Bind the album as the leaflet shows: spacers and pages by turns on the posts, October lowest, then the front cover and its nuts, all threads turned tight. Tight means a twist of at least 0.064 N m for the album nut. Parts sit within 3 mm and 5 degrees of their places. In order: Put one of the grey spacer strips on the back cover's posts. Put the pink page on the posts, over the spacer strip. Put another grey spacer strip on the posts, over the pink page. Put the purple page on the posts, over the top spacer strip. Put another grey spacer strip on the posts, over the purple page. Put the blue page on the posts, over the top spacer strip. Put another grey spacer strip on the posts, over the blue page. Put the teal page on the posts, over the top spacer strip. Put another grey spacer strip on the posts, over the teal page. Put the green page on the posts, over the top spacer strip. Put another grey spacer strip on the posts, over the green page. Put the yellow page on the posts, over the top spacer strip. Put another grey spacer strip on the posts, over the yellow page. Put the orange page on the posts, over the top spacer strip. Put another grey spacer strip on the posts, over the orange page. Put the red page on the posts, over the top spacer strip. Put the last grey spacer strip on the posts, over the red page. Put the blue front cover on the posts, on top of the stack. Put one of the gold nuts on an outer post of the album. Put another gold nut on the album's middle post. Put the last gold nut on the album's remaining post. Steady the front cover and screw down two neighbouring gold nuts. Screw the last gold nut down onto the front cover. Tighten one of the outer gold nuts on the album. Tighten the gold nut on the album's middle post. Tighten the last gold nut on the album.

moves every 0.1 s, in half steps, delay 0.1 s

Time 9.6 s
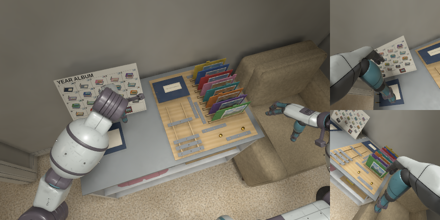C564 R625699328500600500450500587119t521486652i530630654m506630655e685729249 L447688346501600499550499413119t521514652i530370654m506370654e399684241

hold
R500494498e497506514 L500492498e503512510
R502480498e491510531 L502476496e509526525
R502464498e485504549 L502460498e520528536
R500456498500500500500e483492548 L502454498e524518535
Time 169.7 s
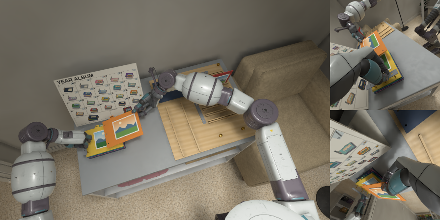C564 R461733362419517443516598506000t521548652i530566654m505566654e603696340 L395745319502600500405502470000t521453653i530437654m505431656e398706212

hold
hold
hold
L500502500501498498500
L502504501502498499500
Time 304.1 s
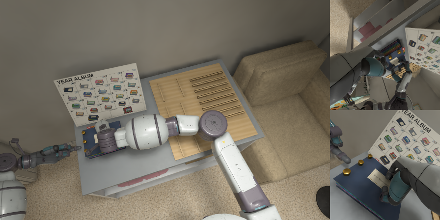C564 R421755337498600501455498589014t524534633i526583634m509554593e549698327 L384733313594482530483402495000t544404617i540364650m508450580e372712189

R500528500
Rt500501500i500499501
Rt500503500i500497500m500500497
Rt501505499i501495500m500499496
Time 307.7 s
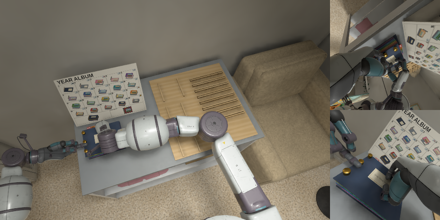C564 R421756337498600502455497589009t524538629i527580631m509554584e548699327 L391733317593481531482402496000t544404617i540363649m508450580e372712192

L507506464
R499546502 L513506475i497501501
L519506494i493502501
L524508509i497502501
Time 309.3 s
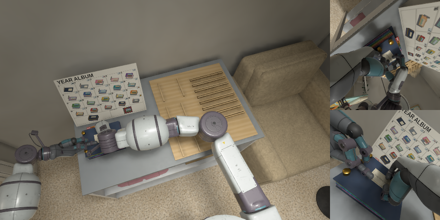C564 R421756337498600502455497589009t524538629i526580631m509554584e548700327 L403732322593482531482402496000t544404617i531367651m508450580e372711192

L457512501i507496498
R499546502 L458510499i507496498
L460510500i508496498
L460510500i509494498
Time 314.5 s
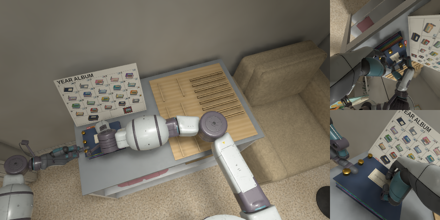C564 R421756337498600502455498589009t524538629i527580631m509554584e548700327 L396734312593483532484401495000t544404617i546364649m508450580e372711183

L536506513i492501500
L536506513i491501500
L534506512i493501501e500494506
L523506519i492502501
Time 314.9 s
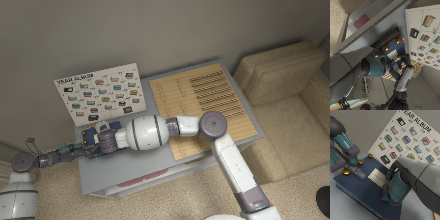C564 R421756337498600502455498589009t524538629i527580631m509554584e548699327 L403734314594483531485401493000t544404617i544364649m508450580e372712183

L508506531i491501501
L496508541i492502501
L485506546
L474506535i503499500
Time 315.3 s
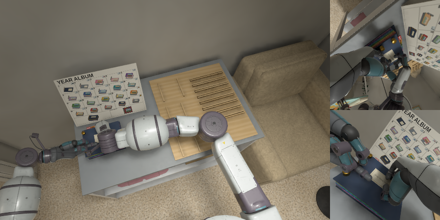C564 R421756337498600502455497589009t524538629i526580631m509554584e548699327 L404734320594483531483402495000t544404617i535366650m508450580e372711189

L469506514i505499500
L463506503i509497499
L457508501i509498499
L460508500i508498499
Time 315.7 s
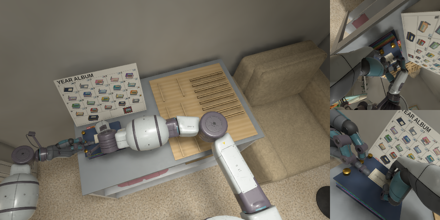C564 R421756337498600502455497589008t524538629i526580631m509554584e548699327 L399733321593482532482402498000t544404617i535365650m508450580e372712192

L460506500i506498499
L460506500i507498499
L459506502i508498499
L471508492
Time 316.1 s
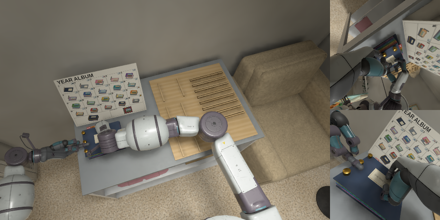C564 R421756337498600502455497589009t524538629i526580631m509554584e548699327 L392733319593482532481402498000t544404617i537364650m508450580e372712193

L487508478i509499499
L499508468i508500499
L507506464i504500500
L515506476i503500500
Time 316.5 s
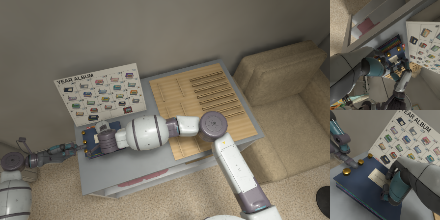C564 R421756337498600502455497589009t524538629i526580631m509554584e548699327 L391734313593482531482402496000t544404617i546364649m508450580e372712188

L522506497i499499500e500490483
L526506511i498501500
L529506515i496501501
L529508515i495501501
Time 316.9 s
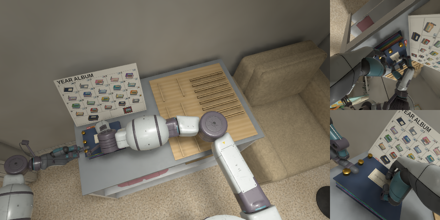C564 R421756337498600502455497589009t524538629i526580631m509554584e548699327 L396733311593482532483402495000t544404617i548364649m508450580e372711183

L531508514i494501501
L533506514i493501501
L533506514i492501501
L524506522i491501501
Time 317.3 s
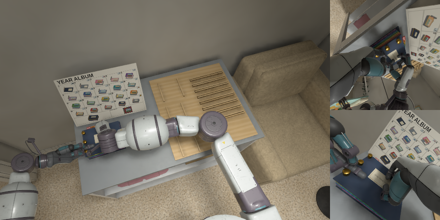C564 R421756337498600502455498589009t524538629i527580631m509554584e548699327 L402734314594483531484401494000t544404617i547364649m508450580e372711183

L507506532
L493506542i491502501
Rm500500501 L484508545i494501500
L477508534i501499500
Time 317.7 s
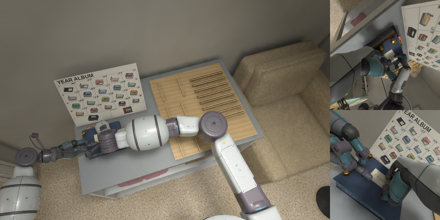C564 R421756337498600502455497589009t524538629i526580631m509554584e548699327 L404733320594483531483402495000t544404617i537365650m508450580e372711189

L469506514i503498499
L463506503i508497499
L457508501i509498499
L460508500i509498499
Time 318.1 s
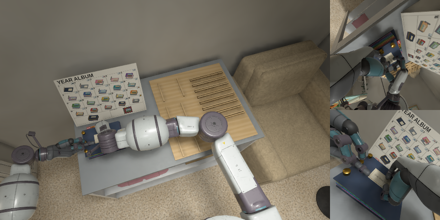C564 R421756337498600502455497589008t524538629i526580631m509554584e548700327 L399733321593482532482402498000t544404617i534365650m508450580e372712192

L460508500i509498499
Rm500500499 L458508499i507498499e500494500
L457508501i508498499e501492504
L469506493i508498499
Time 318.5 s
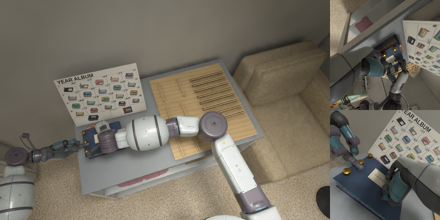C564 R421756337498600502455497589009t524538629i526580631m509555584e548700327 L392734319593482532481402498000t544404617i537364650m508450580e372712193

L487506478i509498499
L497508478i509500499
hold
Li503500500
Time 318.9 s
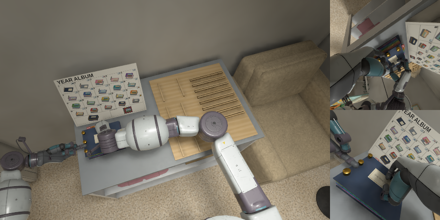C564 R421756337498600502455497589008t524538629i526580631m509554584e548699327 L391734314593482531482402496000t544404617i546363649m508450580e372711189

Li495500501
Li495501501
L500506494502500501500i495501500
L507506475i497500500
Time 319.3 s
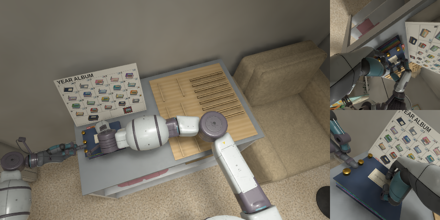C564 R421756337498600502455497589009t524538629i526580631m509554584e548699327 L391734314593482531483402496000t544404617i543364650m508450580e372711188

L515506476502500501500
L521508495
L529508508i496501501
Rm500500501 L534508512i496502501
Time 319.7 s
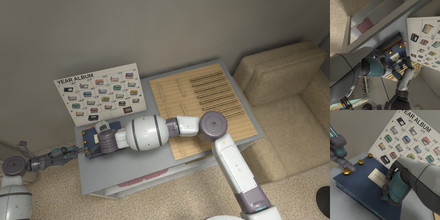C564 R421756337498600502455497589008t524538629i526580631m509554584e548699327 L394734311593483531484402493000t544404617i545363649m508450580e372711182

L534508512i495503501
L536508513
L536506513i493502501
L536506511i492502501
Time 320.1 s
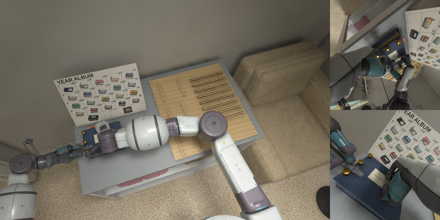C564 R421756337498600502455498589008t524538629i526580631m509554584e548699327 L401734313594484531485401492000t544404617i546364649m508450580e372711182

L523506519
L507506532i491502501
L482506527i491502501
L453508506i495500501e499498515
